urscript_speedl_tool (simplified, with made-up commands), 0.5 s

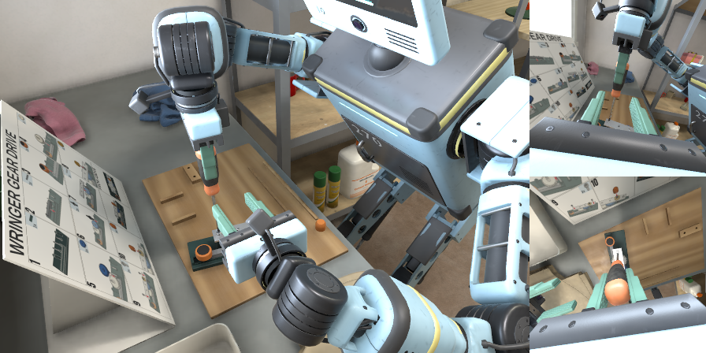R -117 433 561, 0 100 1, -33 -1 94, 29. L -65 440 461, -48 7 88, 88 1 48, 44. Base. Camera 1466, -3 64 77, 100 4 0

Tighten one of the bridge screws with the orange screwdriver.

right: speedl(in_tool([0.001, 0.000, 0.015, 0.00, 0.00, 0.65]), a=5)
right: rq_move(252)
left: speedl(in_tool([0.000, 0.000, 0.000, 0.00, 0.00, 0.00]), a=5)
left: rq_move(152)
set_base([0.000, 0.000, 0.000])
